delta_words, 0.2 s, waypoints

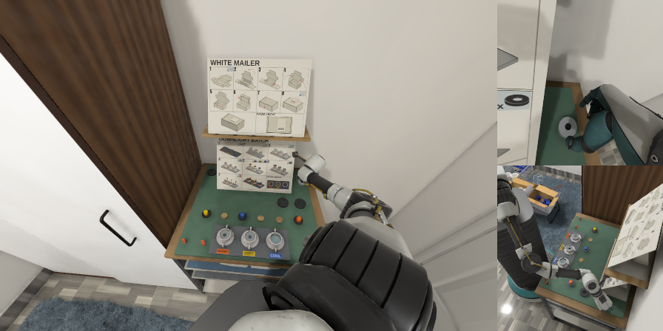R 318 677 662, -14 98 10, 60 0 80, 41, tips 15 8 124, 15 85 125, 6 44 74, -10 40 66, -21 39 60. Base. Head -43 42. Camera 754, 0 67 74, 100 0 0

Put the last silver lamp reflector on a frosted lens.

R left 1 down 11 near 1 cw 2 close 6t500504500i500496500m500499499r500500500l500500500 B500500500
